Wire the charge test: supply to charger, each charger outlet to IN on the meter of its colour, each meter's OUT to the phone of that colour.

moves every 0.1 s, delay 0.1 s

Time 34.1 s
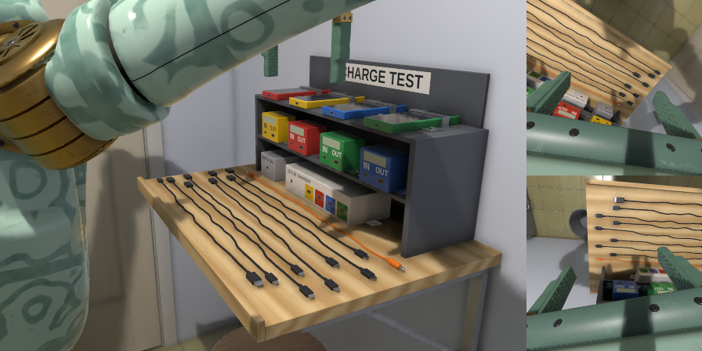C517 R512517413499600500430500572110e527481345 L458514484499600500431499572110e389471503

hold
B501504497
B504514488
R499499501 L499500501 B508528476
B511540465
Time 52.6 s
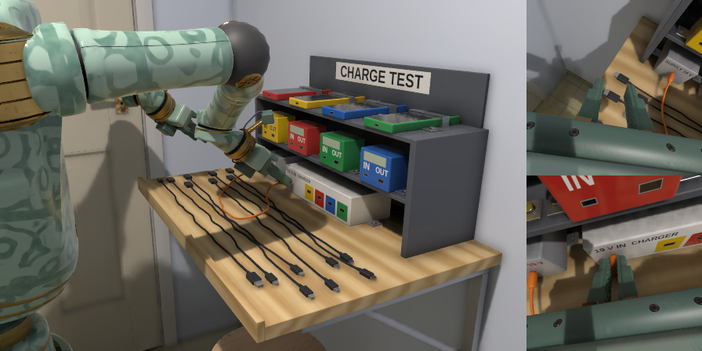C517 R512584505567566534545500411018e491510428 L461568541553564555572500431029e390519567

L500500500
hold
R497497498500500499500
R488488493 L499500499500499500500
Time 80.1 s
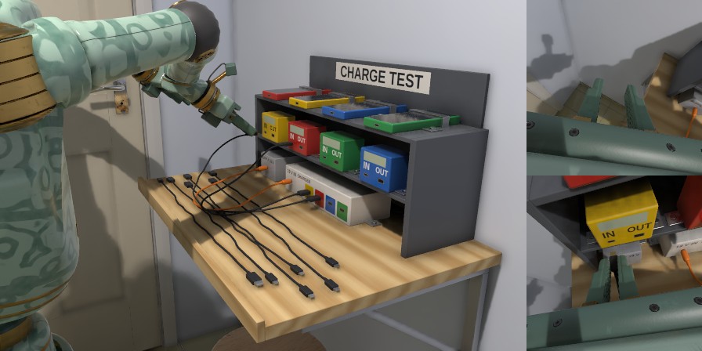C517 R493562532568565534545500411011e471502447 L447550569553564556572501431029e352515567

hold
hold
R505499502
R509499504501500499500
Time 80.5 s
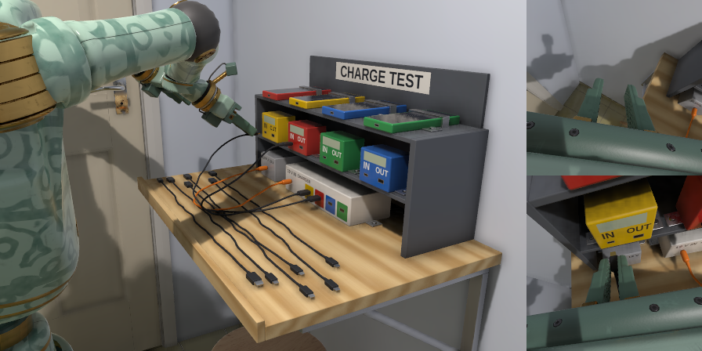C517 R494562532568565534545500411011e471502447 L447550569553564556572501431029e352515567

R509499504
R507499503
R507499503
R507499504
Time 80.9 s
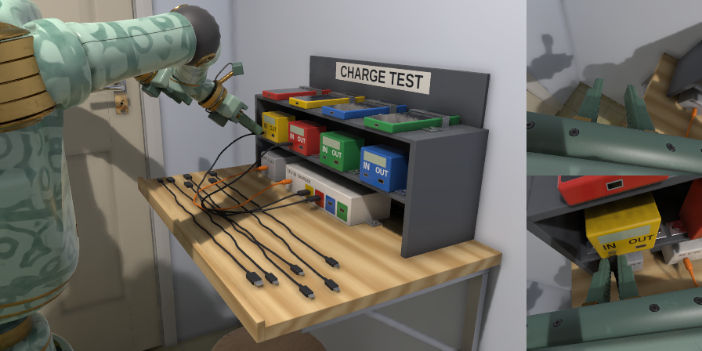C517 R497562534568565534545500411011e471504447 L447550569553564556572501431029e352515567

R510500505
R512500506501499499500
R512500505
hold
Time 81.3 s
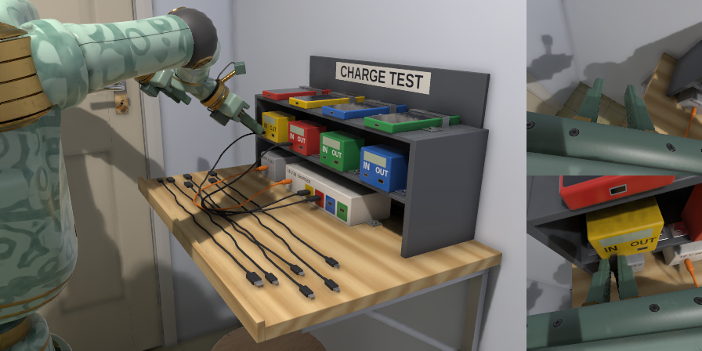C517 R498562534567565535545500411011e471505447 L446549568553564556572501431029e352515567

hold
hold
R507500502
R505500501501500498510
R504500501501500499509
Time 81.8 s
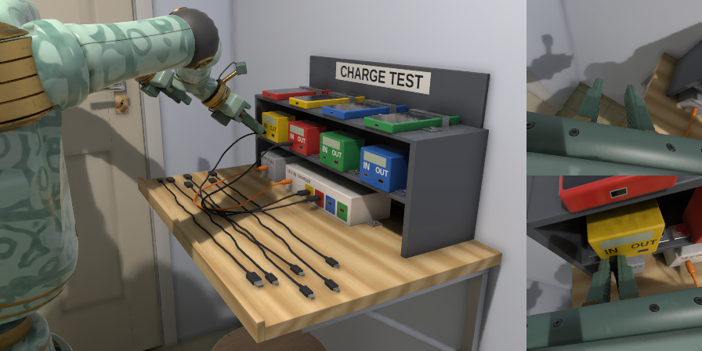C517 R498562534568565535546500411016e471505447 L447550569553564556572501431029e352515567

hold
hold
R497497498500500499500 L499498499500499500500
R488489492 L500499499
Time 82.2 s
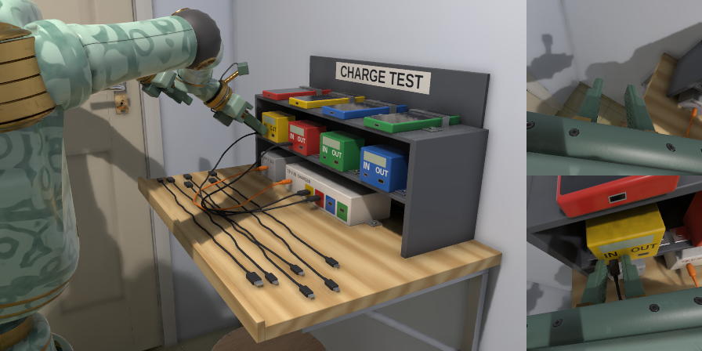C517 R499562535568564535545500411020e471505447 L447550569552564556573501431029e352515567

R479480484500502500503 L501500498500498500500
R478480467500508500500 L501500495499491500500
R482484450500514501505 L502500493499485500500
R490491439499519501500 L504501493500484500500
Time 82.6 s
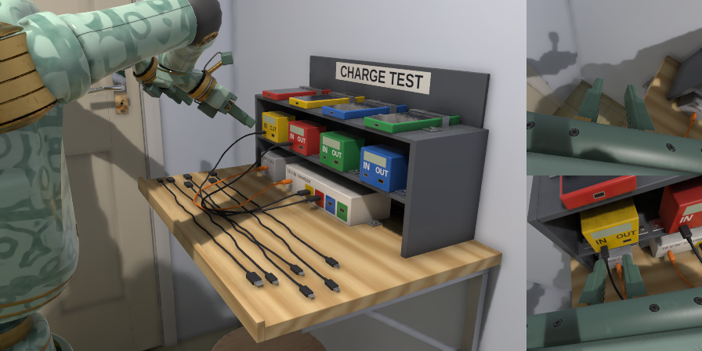C517 R490554521571564528536501407028e473492443 L448550567545564562581500441029e360516569

R497497435499522501500 L504503494500485500500e533500504
R504501433499522500500 L504507494500483500500
R511503435499520500504 L506511491500479501504
R519505436499520501500 L511516485500477501500e560492494
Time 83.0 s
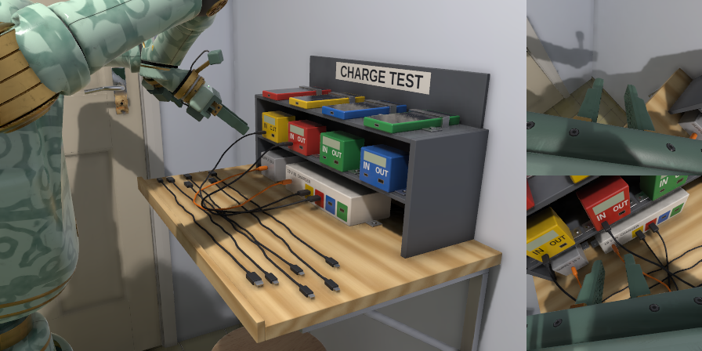C517 R491554493576565505507501400032e478484434 L450553564527564571593501464029e378517569

R525507438499520501500 L515517481500477500500e564478488
R528510439499523500500 L515512479500482499500e555471485
R529512441499525500503 L513507478500489499500e544473483
R528513442499527500500 L512506476500492500500e541472479
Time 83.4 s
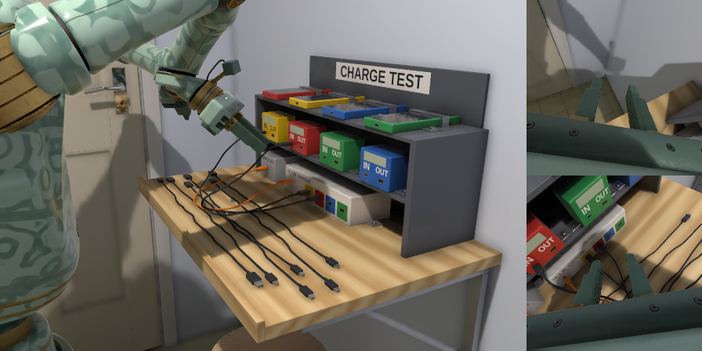C517 R503558467573565480474500403035e487483423 L456558556508563577599501489033e402506563

R528514441499527500500 L513506474499492500500e540477476
R529513442499525500500 L511505478499492500500e531485479
R528513444499523500500 L509507484499492500503
R525512449500522499500 L510512484499488500500
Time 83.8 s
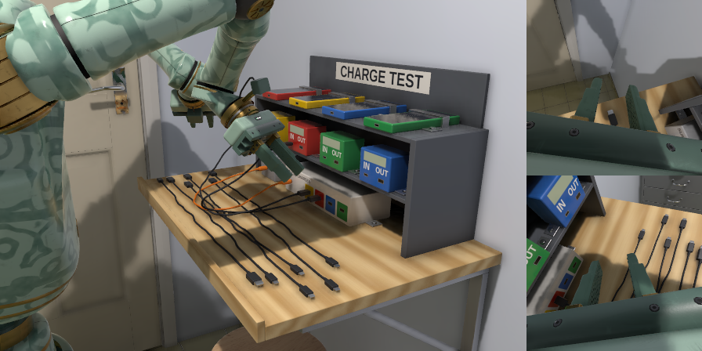C517 R516564442560565454440499420035e495487410 L461561547498563577600501502036e417499554

R521514455500520499503 L512520480499482500500
R518521463500521500500 L514529481499477500500
R514528472500523500500 L512535485499476499500
R508527485500519499500 L506532493499481499500
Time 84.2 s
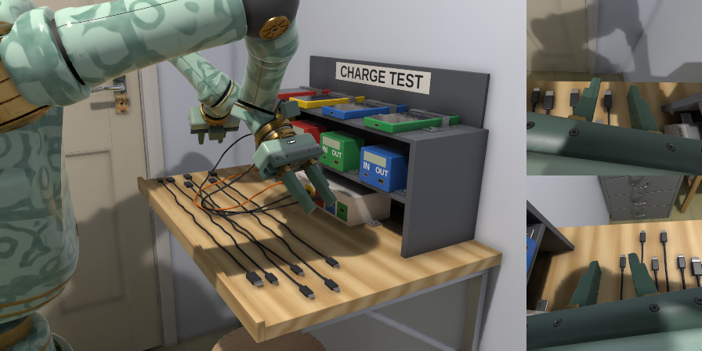C517 R524574426542565437417499444038e500495403 L467573539474564573594500533036e432503540

R504521494500514499500 L502524499499487499500
R500511498500508499500 L499512501
R499504499 L499503500500499500500
L499500500500500500500
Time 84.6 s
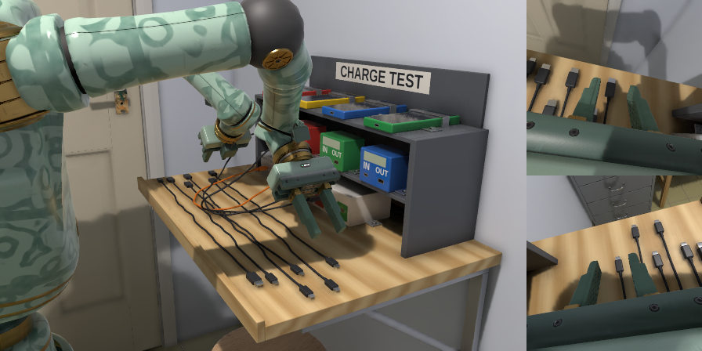C517 R525580424534564431410500456038e501501405 L467580539466564569590500545036e435508537

hold
hold
hold
R499498501
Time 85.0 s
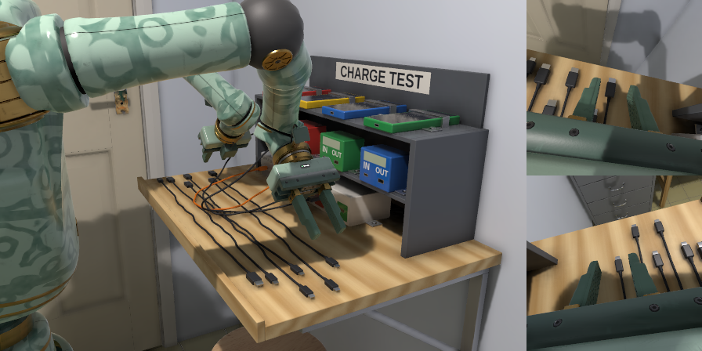C517 R525580424534564431410500456038e501501405 L467580539466564569590500544036e435508537

L499499501
hold
hold
hold
R501507497500500500489 L498507502500500500492e498510504
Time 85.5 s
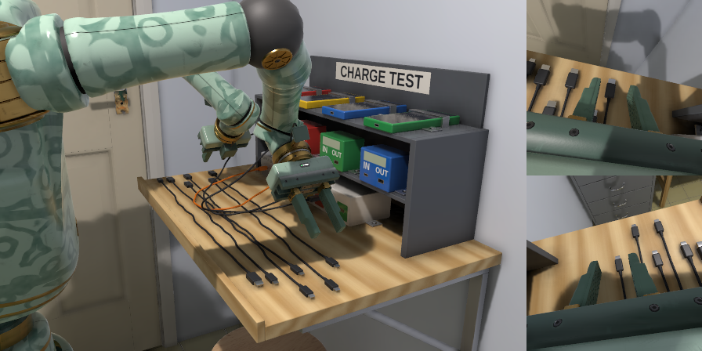C517 R525580424534564431410500456038e501501405 L467580539466564569590500544036e434508538

R502515494500499500481 L496515505500500500486
R502519494 L496520507
R502519495 L497519505
R501516496 L498516503
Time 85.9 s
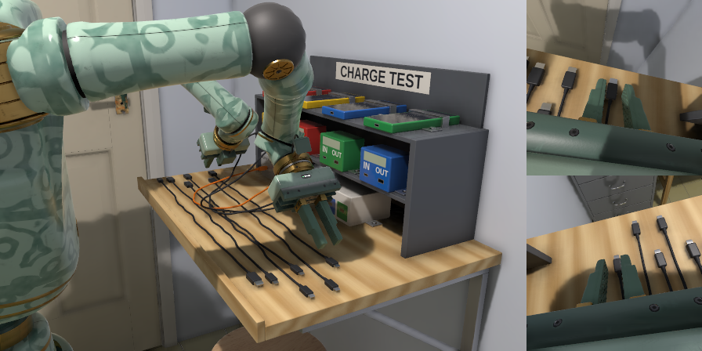C517 R526586423534564431411500455019e502507404 L466586542466564569590500544022e433515540

R500511498 L499511501
R499506500
hold
L500501500
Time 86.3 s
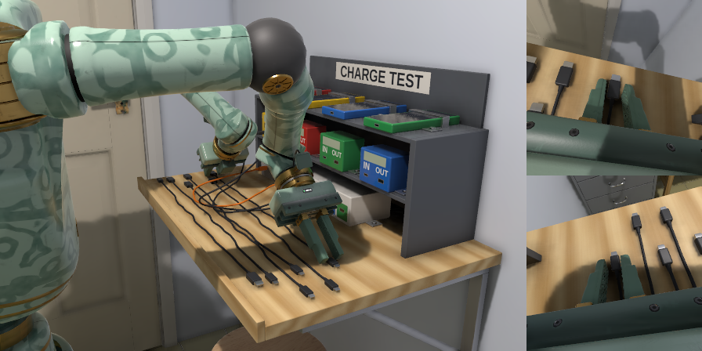C517 R526590422535564431411500455019e502509404 L466590542466564569590500544022e433517539

R499501500501499501481 L500501500500500500477
hold
hold
R500501500500501500500
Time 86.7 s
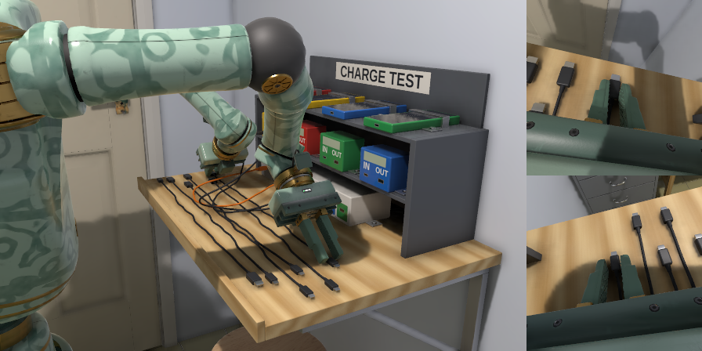C517 R526590422535564432411500454018e502509404 L465590542466564569590500544014e433517539

hold
hold
hold
hold
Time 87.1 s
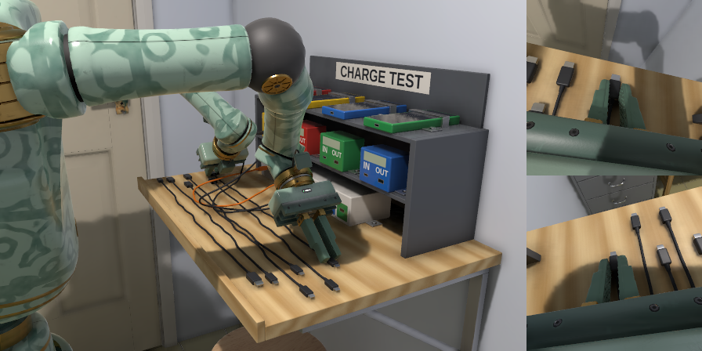C517 R526590422534564431411500455011e502509404 L466590542466564569590500544014e433517539

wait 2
R500484501500497500500 L500484499500502500500
R498466502500495501500 L499465497500504500500
R489452499500493501500 L492451492500507500500
R479448495500490500500 L483448485501511501500
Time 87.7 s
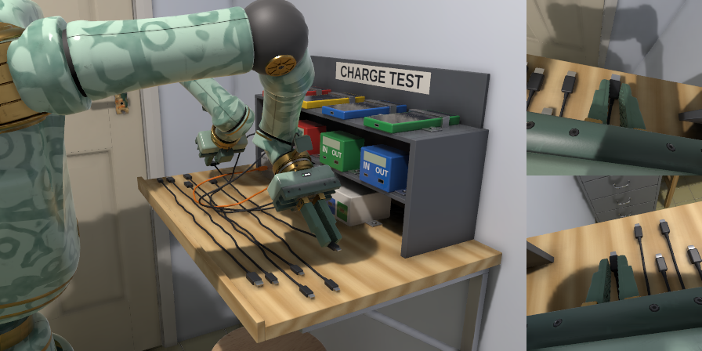C517 R524578422539565434414499449011e501498401 L465578540471564571592500538014e432506541

R468453490500486500500 L472453479501514501500e488454502
R458462486499485500500 L464461475501515501500e486459502
R453465485499484500500 L460465472500516501500
R456466485499484501500 L461467472500516501500
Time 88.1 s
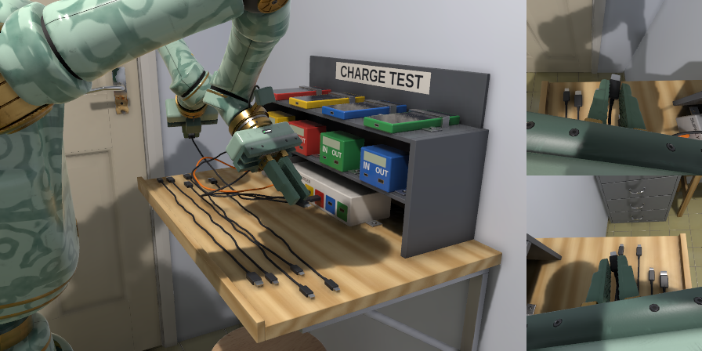C517 R508560417554565446429500430011e497481392 L451559530489564576599500515014e426487542

R473471491499480501500 L471472471500516501500
R494477498499476500500 L484478471501516501500
R518485507499474500500 L500487473501514501500e508489483
R532492512500474500500 L513494474500513501500e513501484
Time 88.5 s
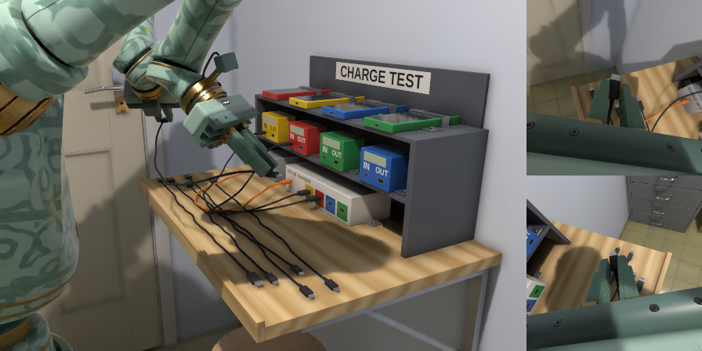C517 R504549416569565467457499410011e492471383 L443550518507563577600500491014e425476535

R530497511500479500500 L527501471499515501500e517504479
R521499508500485500500 L539503465500518500500
R514499505500489500500 L546504460500521499500
R511499503500491500500 L549504458499523499500
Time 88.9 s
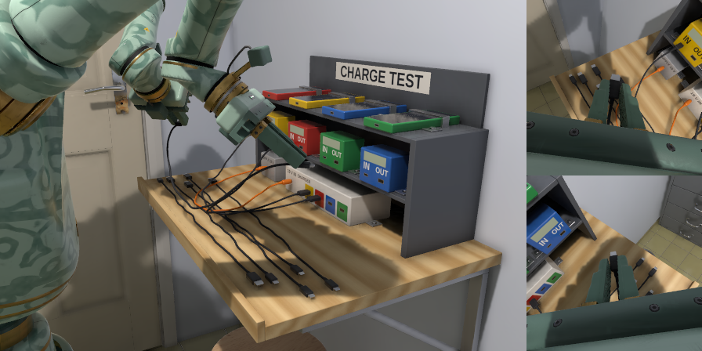C517 R514549420574565485481499402011e491471372 L459551503525563573594502466014e434480525

R510500502500492499500 L550505457499523500500
R510500501501492499500 L551505456499524500500
R511500497500491500500 L552505456499526499500
R513499495500490500500 L551505458500526498500e513548495
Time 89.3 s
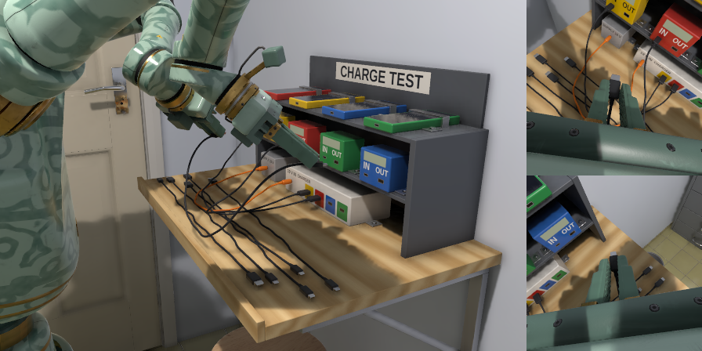C517 R519549420576565495494499400011e491473364 L481553484548565559576502435014e443496520

R513499498500487500500e497516465 L547505461500523498500e511544490
R512500503500483500500e498528460 L543505463500520499500e508543489
R509502507500478500500e496536455 L539508466500517499500
R508502509500475500500e491538454 L535513472499513499500
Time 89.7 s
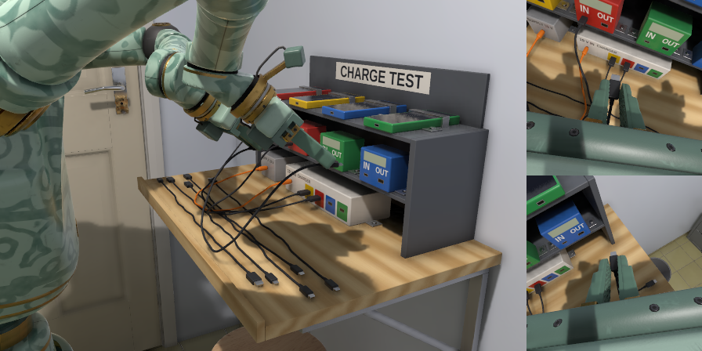C517 R525549421575565515520499402011e489484348 L501556468563565542554502416014e446514514

R512504509500477500500e491536464 L535526484499509499500e500539488
R517506508501482500500e493529476 L537539496500507499500
R513505506501490500500e497519488 L535548506500505499500
Re500511497 L530550512
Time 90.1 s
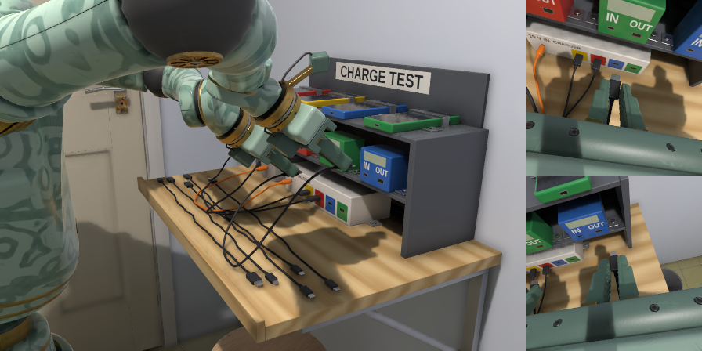C517 R530551425568565534545500410011e487496337 L516572464567565536546502411014e446528509

R500500501 L522541513
L515530510
Re501504501 L508516505
hold
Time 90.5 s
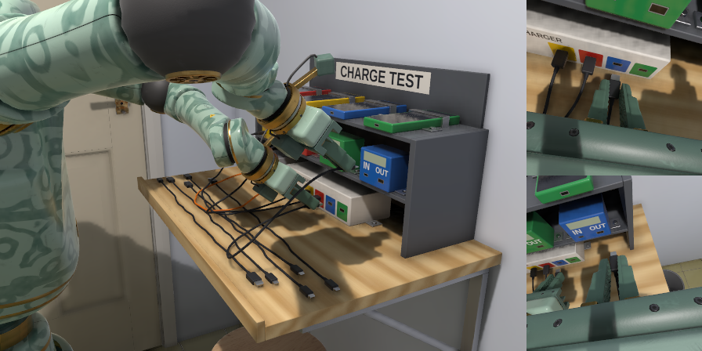C517 R531551425568565534545500411011e487498337 L523585468568564535545501411014e445534507

hold
hold
hold
L505500503
L510500505501501500500
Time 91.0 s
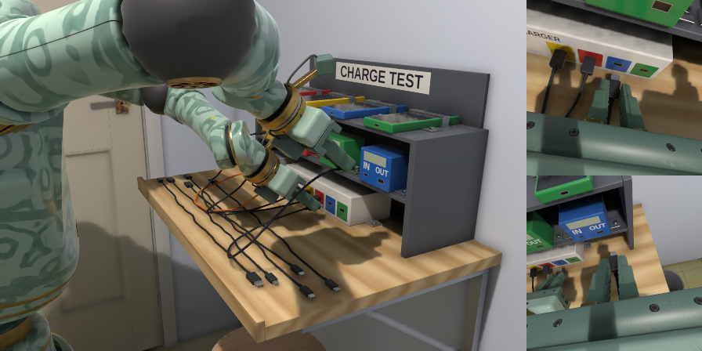C517 R531551425568565534545500410011e487498336 L524585469568565535545501411014e445534507

L510500505
L508500504
L508499505
L508499505
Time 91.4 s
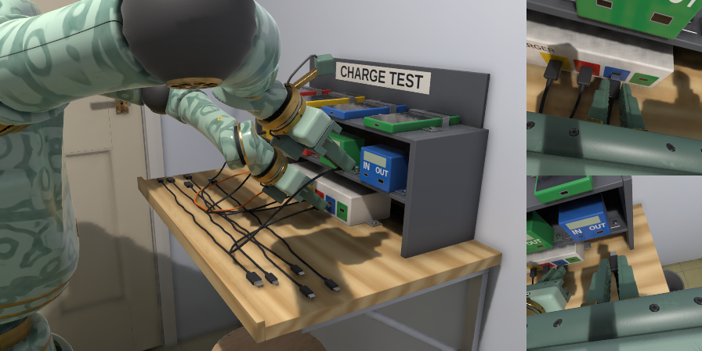C517 R531551425568565534545500410011e487498336 L528586470568564535544502410015e446533506

L510499506
L512499507500500499500
hold
hold
